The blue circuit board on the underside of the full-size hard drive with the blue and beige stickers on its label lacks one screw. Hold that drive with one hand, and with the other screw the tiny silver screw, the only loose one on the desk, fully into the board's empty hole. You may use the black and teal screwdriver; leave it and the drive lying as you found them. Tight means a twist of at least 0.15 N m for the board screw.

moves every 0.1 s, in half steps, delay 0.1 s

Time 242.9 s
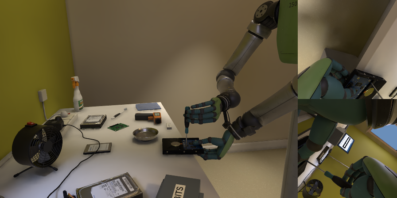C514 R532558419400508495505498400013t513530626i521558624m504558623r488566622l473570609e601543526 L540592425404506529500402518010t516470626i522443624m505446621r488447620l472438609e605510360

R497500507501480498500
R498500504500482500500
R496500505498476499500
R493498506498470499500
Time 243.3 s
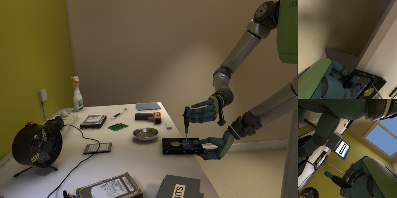C514 R532558420402508480520499402013t514530626i521558624m504558623r488566622l473570609e599539532 L540592425404506529500402518010t516470626i522443624m505446621r488447620l472438609e605510360

R494496504500466500500
R497500503501464498500
R495504507501462498500e570548469
R494506508500462500500e533526473
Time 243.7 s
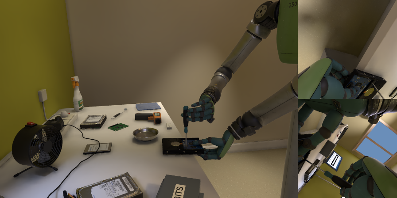C514 R531557420410509456544498410013t514530626i521558624m504558623r488566622l473570609e604542534 L540592425404506529500402518010t516470626i522443624m505446621r488447620l472438609e605510360

R492502508500462500500e494502484
R491500505500462500500e472490488
R491500505500462500500
R494500504500462500500
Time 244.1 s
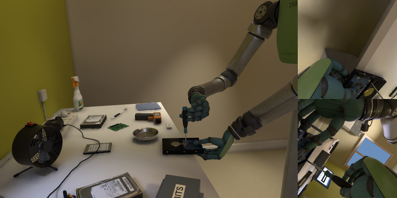C514 R530558421427509433567499426013t514530626i521558624m504558623r488566622l473570609e606544530 L540592425404506529500402518010t516470626i522443624m505446621r488447620l472438609e605510360

R494500504500460500500
R492500503500460500500
R491500501501462498500
R494500500501462498500
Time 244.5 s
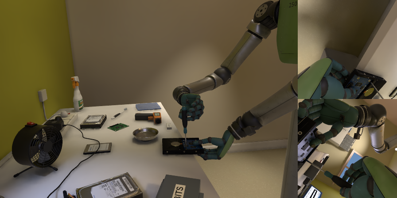C514 R529558421450508414586499449013t514530626i521558624m504558623r488566622l473570609e595539526 L540592425404506529500402518010t516470626i522443624m505446621r488447620l472438609e605510360

R492502499500462500500
R492502499500462500500
R492500499501464498500
R492500499503466499500
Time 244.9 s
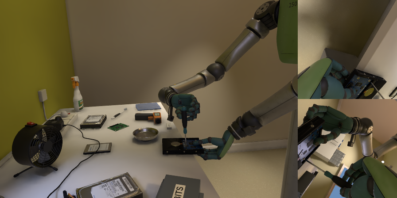C514 R529558421476508403597499476013t514530626i521558624m504558623r488566622l473570609e583532515 L540592425404506529500402519010t516470626i522443624m505446621r488447620l472438609e605510360

R493500497502474501500
R494500498500482500500
hold
hold
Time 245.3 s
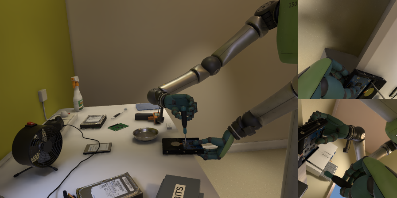C514 R528558420497508400600498496013t514530626i521558624m504558623r488566622l473570609e573522502 L540592425404506529500402518010t516470626i522443624m505446621r488447620l472438609e605510360

hold
hold
R500504500500504500500
R502506501500508500500 Li499510496
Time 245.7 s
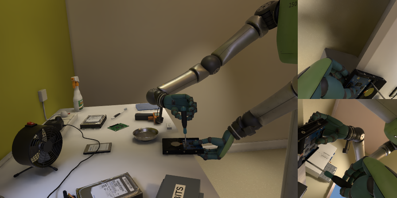C514 R528558420497508400600498497013t514530626i521558624m504558623r488566622l473570609e573522501 L540592425404506529500402518010t516470626i522443624m505446621r488447620l472438609e605510360

R504508502500510500500
R504508502502516501500
R506508502503526499500 Lm500504499
R510508502501536498500
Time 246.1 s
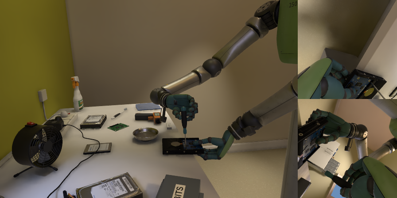C514 R528558420487508401599499486013t513530626i521558624m504558624r488566622l473570609e577526507 L540592425404506529500402518010t516470626i523443624m505446621r488447620l472438609e605510360

R512508503500544500500 Lm500504498
R510508502500546500500
R511508500500546500500
R510508498500546500500
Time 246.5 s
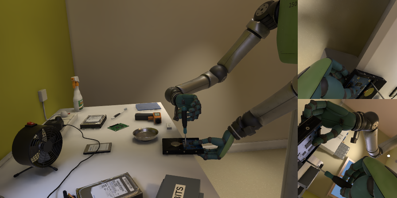C514 R529558420456508410590498456013t513530626i521558624m503558623r488566622l473570609e589536522 L540592425404506529500402518010t516470626i523443624m505446621r488447620l472438609e605510360

R510508498500546500500
R508508497501548498500
R509508495501548498500
R509508495502548501500
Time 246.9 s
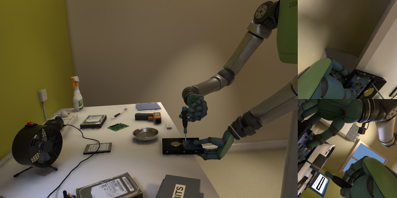C514 R530558420429509430570498428013t513530626i521558624m503558623r488566622l473570609e602542529 L540592425404506529500402518010t516470626i523443624m505446621r488447620l472438609e605510360

R509508495502546501500
R509506493500546500500
R508504492500542500500
R506506496499538502500e445466512
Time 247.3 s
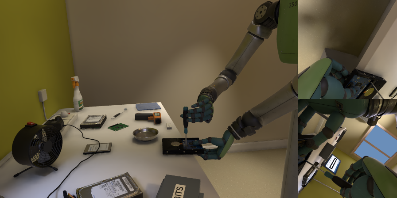C514 R531558419410508458542498409013t513530626i521558624m504558623r488566622l473570609e606543533 L540592425404506529500402518010t516470626i523443624m505446621r488447620l472438609e605510360

R502506501500536500500
R508506492501538498500
R503506493502538501500
R504506495502528501500
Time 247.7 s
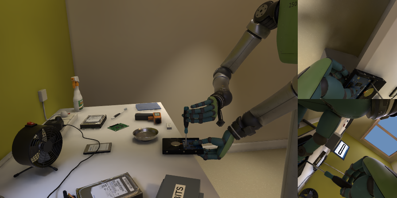C514 R531558419402508484516498401013t513530626i521558624m504558623r488566622l473570609e599540531 L540592425404506529500402518010t516470626i523443624m505446621r488447620l472438609e605510360

R503506497501518498500
hold
R499506502500500500500
R500502506500486500500
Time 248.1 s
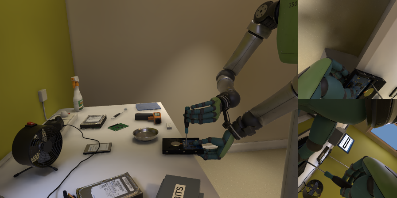C514 R532558419401508494506498400013t513530626i521558624m504558623r488566622l473570609e601543526 L540592425404506529500402518010t516470626i523443624m505446621r488447620l472438609e605510360

R500500506501478498500
R498500506501482498500
R497500503500482500500
R496498505500472500500
